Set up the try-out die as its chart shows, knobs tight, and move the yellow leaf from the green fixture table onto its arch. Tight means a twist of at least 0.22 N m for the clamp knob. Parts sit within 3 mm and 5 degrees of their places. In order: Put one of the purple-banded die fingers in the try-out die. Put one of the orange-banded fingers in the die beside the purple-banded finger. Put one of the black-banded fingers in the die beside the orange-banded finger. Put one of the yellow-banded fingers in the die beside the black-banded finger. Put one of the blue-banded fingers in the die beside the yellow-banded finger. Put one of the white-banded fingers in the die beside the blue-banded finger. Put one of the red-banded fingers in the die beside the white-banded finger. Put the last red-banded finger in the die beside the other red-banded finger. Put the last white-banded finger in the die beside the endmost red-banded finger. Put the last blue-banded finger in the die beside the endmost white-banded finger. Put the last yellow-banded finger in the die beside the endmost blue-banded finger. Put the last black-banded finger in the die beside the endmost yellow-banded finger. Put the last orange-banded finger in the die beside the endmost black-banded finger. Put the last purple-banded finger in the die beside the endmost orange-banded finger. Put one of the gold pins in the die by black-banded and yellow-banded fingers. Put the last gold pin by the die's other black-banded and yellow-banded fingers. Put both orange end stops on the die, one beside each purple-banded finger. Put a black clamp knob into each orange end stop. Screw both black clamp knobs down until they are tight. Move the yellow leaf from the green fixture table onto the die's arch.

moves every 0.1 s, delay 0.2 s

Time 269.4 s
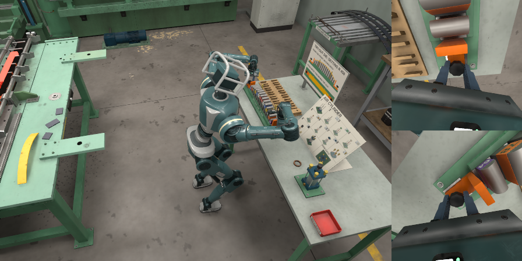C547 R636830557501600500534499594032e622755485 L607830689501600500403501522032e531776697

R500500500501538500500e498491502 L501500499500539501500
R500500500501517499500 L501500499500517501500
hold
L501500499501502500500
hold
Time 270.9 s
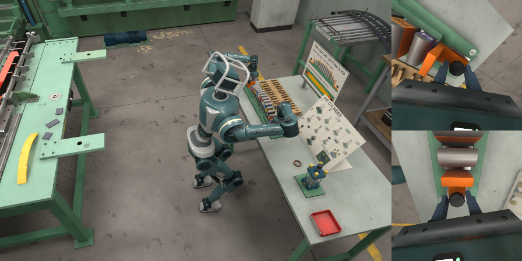C547 R636830557500600500589500545044e620752487 L607830689501600499444501583041e532775697

R500488500 L500495499500501500500
R501477499500498500500 L501492499501502500500
R501467498501496500500 L500490500
R502462495500493500522 L500487500
R504464489500491500500 L500482500
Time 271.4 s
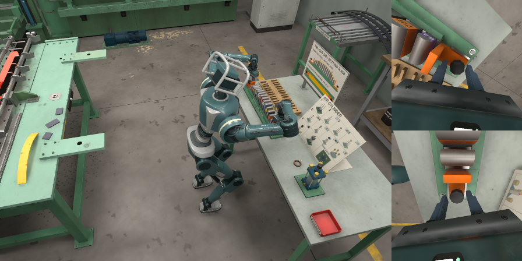C547 R636825557501600500589499546044e619750486 L607828688501600500445501584044e532775697

R506469481500490500500 L500478500500500500522
R508473473500489500500 L500478499
R510477466500488500500 L500481499
R513481459500487500500 L499484499
R514485453499486501500e484509469 L497486497
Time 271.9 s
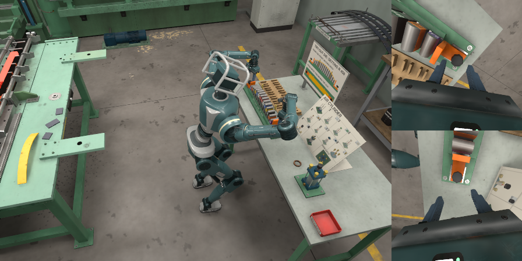C547 R638807549501600501580498560066e613746477 L607818688501600500445500584053e532773697

R515488449499485501500e483510470 L496487495
R515489448499484500500 L493488493
R516489447500484500500 L490488490500499501500
R516489448500484500500 L487488487
R516489448499485500500 L486489485
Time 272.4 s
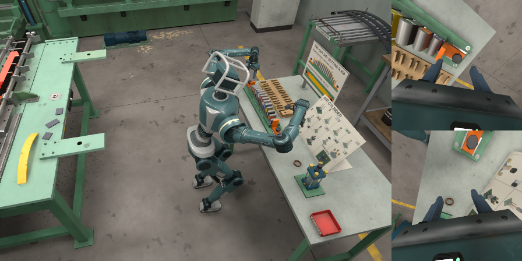C547 R646798523501600501561499580066e605752460 L605810686501600500445500584066e532771697

R516488448499485500500 L484490484499500500500
R516488448499484500500e489506489 L483490482
R516489448499484500500e491504492 L482490481
R516489448499485500500e493503494 L482491481
R517489448500485500500 L483492482
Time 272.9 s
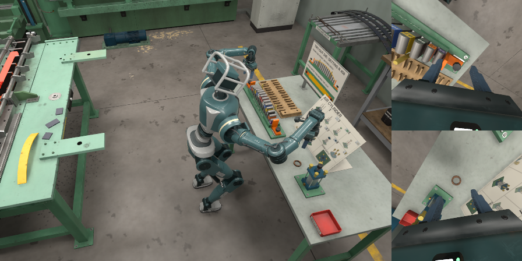C547 R655792494500600501535499594066e597759450 L597804678501600500445500583066e527772697

R517488447499484500500 L482491482
R517489448499484499500 L482491481
R517488449499484499500 L482492481
R516489450499485500500 L482492481500499500500
R515492453499486500500 L482492481
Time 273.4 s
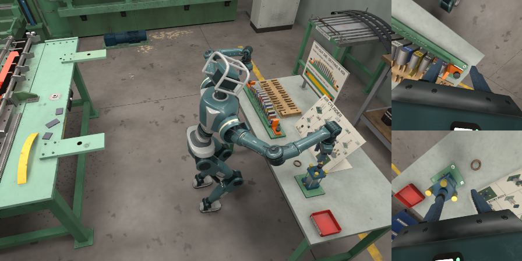C547 R663786466500600501506499600066e596760449 L587799668501600500445500583066e523772697

R514499458499488499500 L482492482
R512505464499489499500 L483492483
R510513471498490500500 L484492483e496494499
R509521477498490500500 L484492483499500501500
R507529483499490499500 L486493485
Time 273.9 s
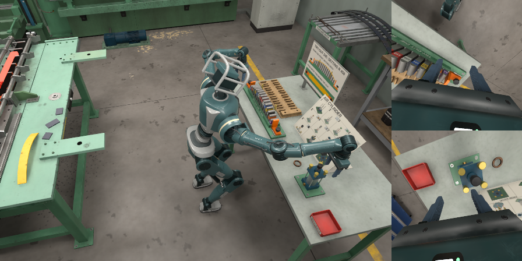C547 R671784442500600502481498598066e603757455 L577795658501600501444500583066e521772697

R505535488499490499500 L490496489
R503533493499491500500 L493497492
R501526498500492500500 L494497494
R501516501 L496498496
R500506500500498500500 L498499498
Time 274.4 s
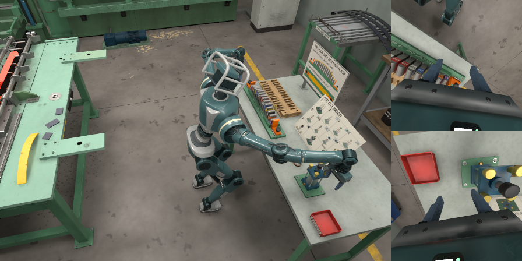C547 R674799433500600500464500593066e604763454 L570792651500600500444500583066e520770697

hold
hold
R500500500
B499500499
B497498495
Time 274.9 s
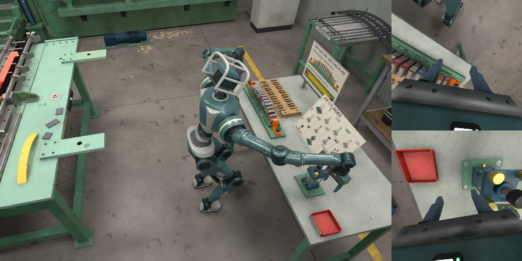C547 R674803433500600500459500591066e603765453 L569791650500600500444500583066e520769696

B493497488
B489495482
B485493476
B482492470
B478491464
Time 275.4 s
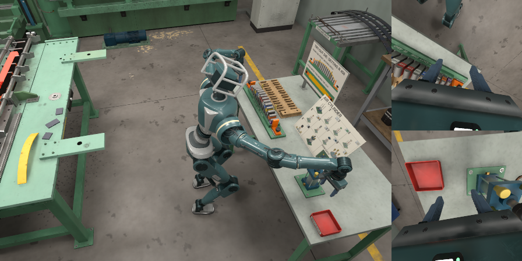C547 R665803425500600500463500593066e597765448 L570791645500600500447500585066e522769695

B475489459
B472488454
B468487448
B465486443
B462485439
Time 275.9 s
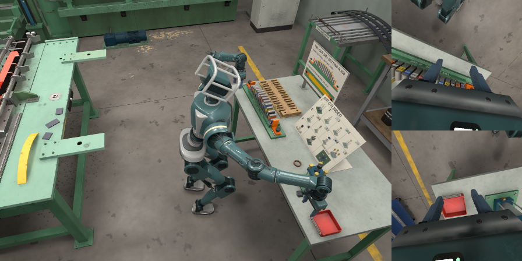C547 R631803397500600500477500597066e570765432 L571791630500600500461500592066e530769686

B460484434
B458483431
B456482428
B453482425
B452482422
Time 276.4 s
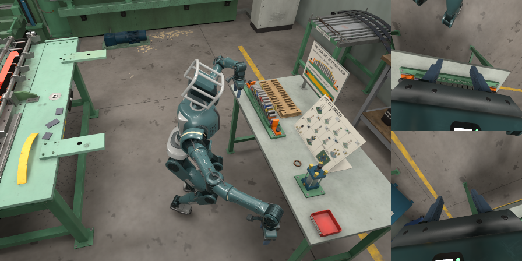C547 R568803364500600500502500600066e519765413 L566791604500600500484500599066e541769670

B450481419
B449480418
B448480417
B448480415
B448481416
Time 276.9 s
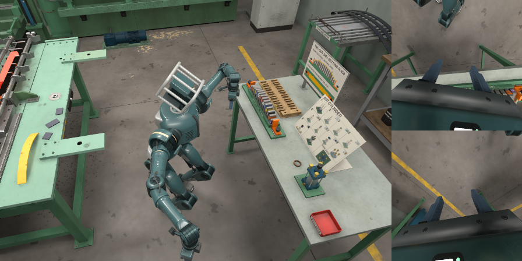C547 R482803346500600500532500595066e451765408 L552791576500600500515500599066e547769646

B447480415
B448480415
B449480417
B450481418
B450481420
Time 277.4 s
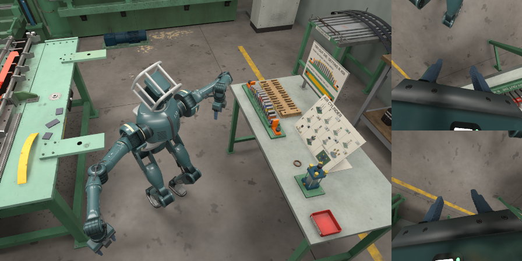C547 R389803356500600500560500580066e379765425 L529791552500600500546500589066e547769620

B451481421
B453482425
B456483428
B458483431
B460484435
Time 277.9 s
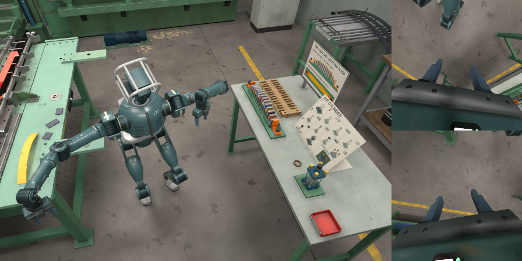C547 R311803391500600500581500559066e320765460 L502791537500600500570500572066e539769597

B463485439
B466486444
B469487448
B472488454
B475489460
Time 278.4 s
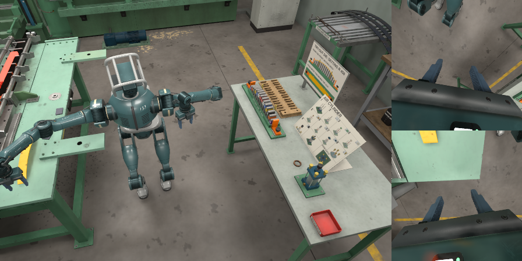C547 R258803434500600500592500538066e283765501 L478791532500600500584500554066e528769581

B478491465
B482492471
B486494476
B490495482
B494497489
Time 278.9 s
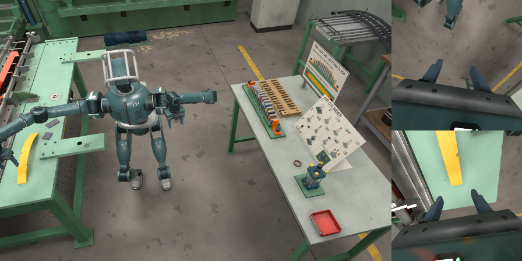C547 R233803465500600500597500525066e265765529 L464791532500600500591500542066e519769573

B497499495
hold
hold
hold
hold
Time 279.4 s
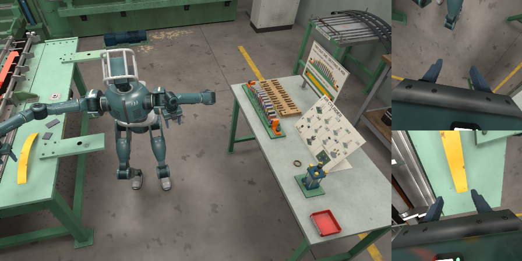C547 R228803472500600500597500522066e261765537 L461791532500600500592500539066e517769571

hold
R499500508
R498500518
R495501532
R495500542500500499500
R494500547
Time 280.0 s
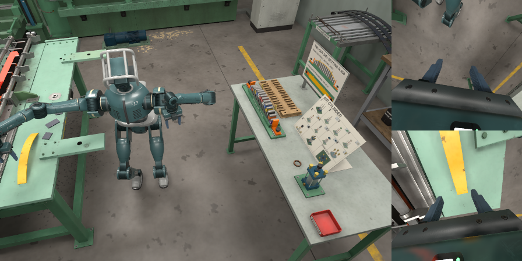C547 R228803475500600500597500522066e259766541 L461791531500600500592500539066e517769571

R494501546
R495506542
R496513536501500499500
R497524528
R497534520
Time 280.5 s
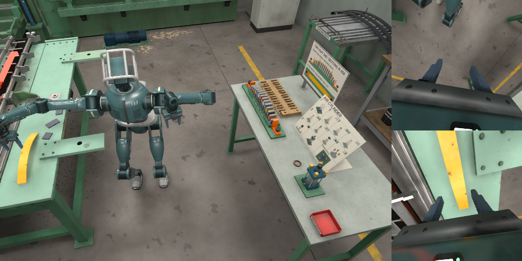C547 R225804499500600499598500522066e250778564 L461791532500600500592500539066e517769571

R498541513
R499542508500500499500e501517515
R500534504e501514509
R500523501
R500511500
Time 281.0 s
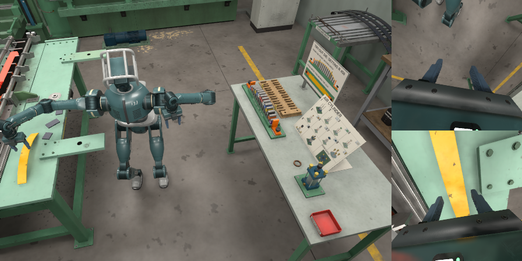C547 R223822509501600500598499522066e249790576 L461791532500600500592500539066e517769571

R500503500
hold
R500500500500500500460
R500500500500500500460
R500500500500500500460
